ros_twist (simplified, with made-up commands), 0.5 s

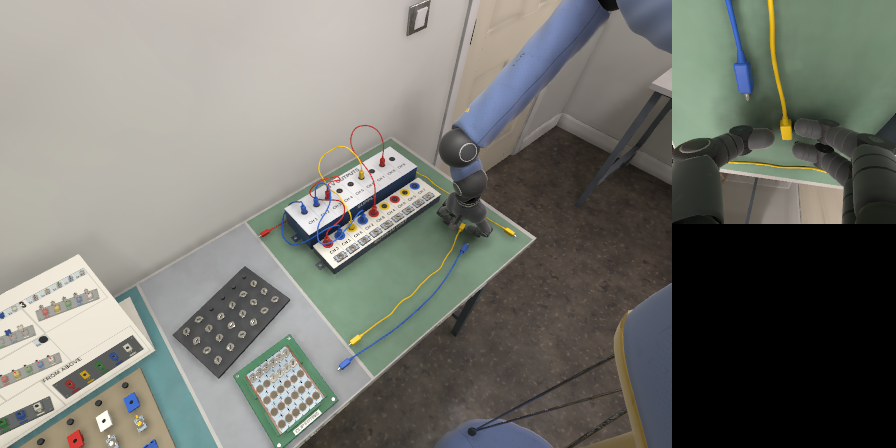R 288 -627 11, -16 -26 -95, 86 -51 0, 21, tips 0 -23 158, 15 21 160, -15 21 160. Base. Camera 494 119 921, 15 -60 -79, -98 -20 -4

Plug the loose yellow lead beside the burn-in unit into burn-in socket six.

twist: {linear: {x: 0.017, y: 0.010, z: 0.022}, angular: {x: 0.10, y: 0.27, z: 0.86}}
gripper: {position: 0.021}
thumb: {thumb_x: 0.000, thumb_y: 0.000, thumb_z: 0.000}
index: {index_x: 0.000, index_y: 0.000, index_z: 0.000}
middle: {middle_x: 0.000, middle_y: 0.000, middle_z: 0.000}
cmd_vel: {linear: {x: 0.000, y: 0.000}, angular: {z: 0.000}}
